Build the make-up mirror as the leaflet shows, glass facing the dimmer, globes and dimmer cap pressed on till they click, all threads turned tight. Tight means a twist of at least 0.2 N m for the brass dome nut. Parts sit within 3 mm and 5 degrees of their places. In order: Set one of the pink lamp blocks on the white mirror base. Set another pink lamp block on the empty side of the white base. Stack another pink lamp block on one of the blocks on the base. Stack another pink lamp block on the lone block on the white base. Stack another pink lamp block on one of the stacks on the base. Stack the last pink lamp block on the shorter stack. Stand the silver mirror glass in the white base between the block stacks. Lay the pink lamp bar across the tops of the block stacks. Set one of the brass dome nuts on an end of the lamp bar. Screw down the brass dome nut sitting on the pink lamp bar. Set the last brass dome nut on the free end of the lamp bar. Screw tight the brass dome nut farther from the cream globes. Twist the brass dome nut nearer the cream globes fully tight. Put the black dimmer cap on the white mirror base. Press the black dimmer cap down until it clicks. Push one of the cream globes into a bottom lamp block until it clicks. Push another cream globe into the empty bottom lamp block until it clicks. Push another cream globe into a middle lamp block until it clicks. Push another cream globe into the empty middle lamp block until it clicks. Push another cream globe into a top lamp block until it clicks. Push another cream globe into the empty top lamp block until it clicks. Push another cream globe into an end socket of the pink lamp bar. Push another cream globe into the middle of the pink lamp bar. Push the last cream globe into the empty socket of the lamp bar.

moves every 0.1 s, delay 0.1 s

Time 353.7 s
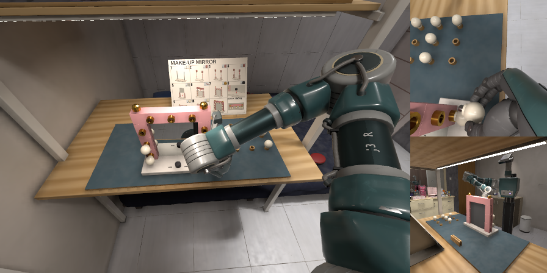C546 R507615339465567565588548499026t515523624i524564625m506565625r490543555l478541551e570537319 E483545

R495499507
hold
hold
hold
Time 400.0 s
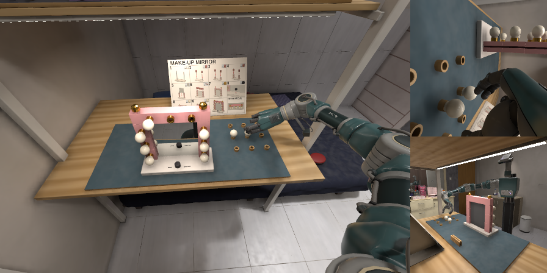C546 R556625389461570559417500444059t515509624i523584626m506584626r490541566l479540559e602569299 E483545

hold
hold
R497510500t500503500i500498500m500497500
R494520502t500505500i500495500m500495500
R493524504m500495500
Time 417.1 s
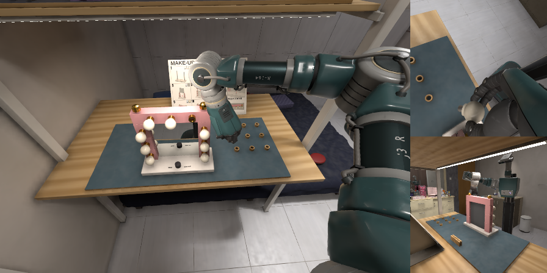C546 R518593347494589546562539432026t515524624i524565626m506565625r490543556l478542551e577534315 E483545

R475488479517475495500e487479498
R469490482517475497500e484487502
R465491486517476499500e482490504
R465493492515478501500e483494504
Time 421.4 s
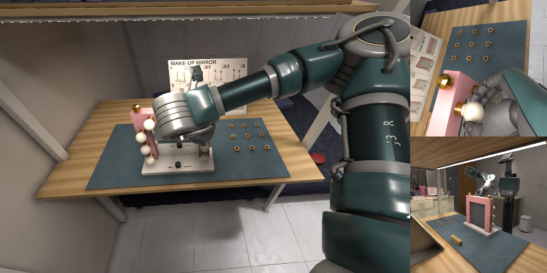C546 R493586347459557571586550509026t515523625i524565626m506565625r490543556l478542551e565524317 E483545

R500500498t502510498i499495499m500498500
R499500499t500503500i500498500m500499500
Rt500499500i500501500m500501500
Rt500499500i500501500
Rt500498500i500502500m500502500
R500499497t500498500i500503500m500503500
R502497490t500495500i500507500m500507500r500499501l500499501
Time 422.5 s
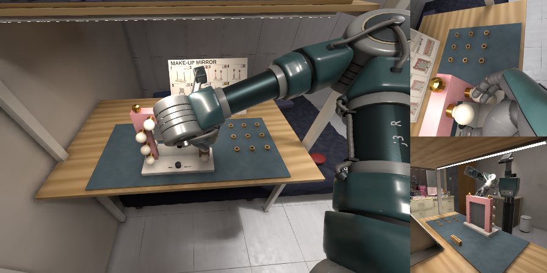C546 R496584341460558571587549509049t515513624i524578625m506577625r490542558l478542553e568523315 E483545

R557496492488495491500r500498504l500499502e562507469
R563498498486495489500l500500502e564516464
R563498498486495489500e559521461
R562499495487496489500r500501501
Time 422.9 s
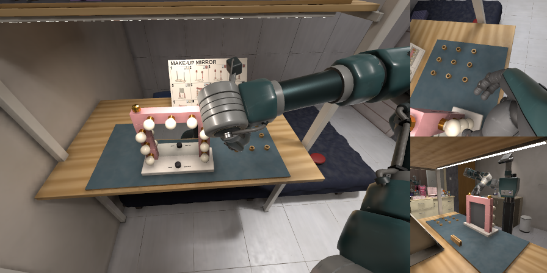C546 R518582336462572558591541508056t515511624i524582625m506582625r490539564l478540558e591525303 E483545

R560500493488497490500r500501501
R552501492491498491500r500501501l501499501
R541501492494498493500
R523501494497499495500r500500501
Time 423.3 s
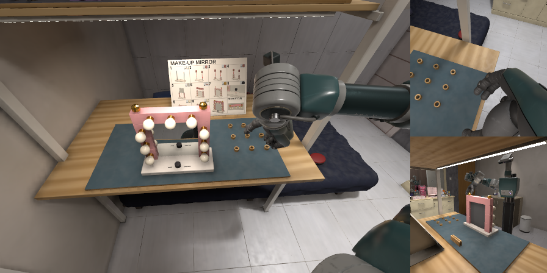C546 R545583333471586542595529508056t515511624i524582625m506582625r490540565l479539559e612540285 E483545

R508500497
hold
hold
hold
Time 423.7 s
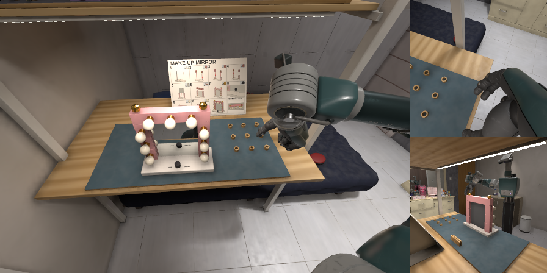C546 R550583332473588540596526508056t515511624i524582625m506582625r490540566l479539560e613541284 E483545

hold
hold
hold
hold
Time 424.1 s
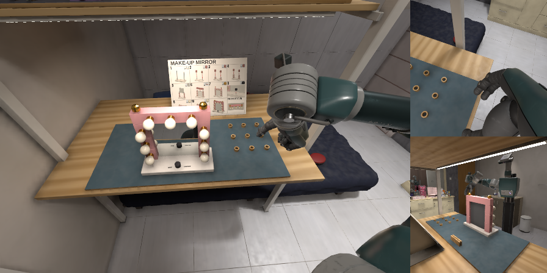C546 R550583332473588540596526508056t515511624i524582625m506582625r490540566l479539560e613541284 E483545

hold
hold
hold
hold
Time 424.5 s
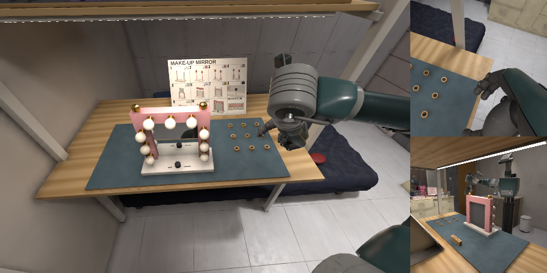C546 R550583332473588540596526508056t515511624i524582625m506582625r490540566l479539560e613541284 E483545

done
